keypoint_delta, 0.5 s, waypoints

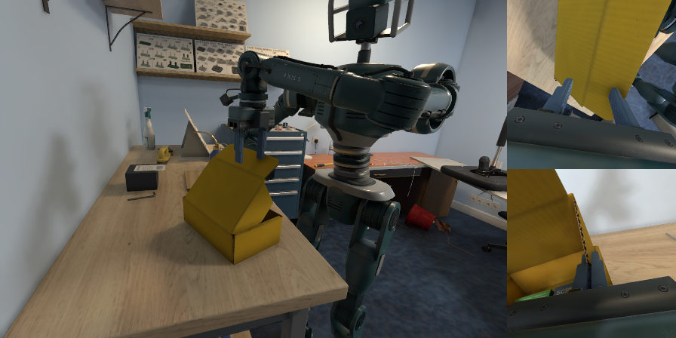R -107 277 725, -80 7 -59, -59 5 81, 3. L -1 151 605, 0 100 1, 76 -1 65, 60. Base. Camera 1267, 2 29 96, 100 -5 0

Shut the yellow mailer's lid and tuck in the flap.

R499497499501501497496501505 L498554498504499504497500498 B500500500
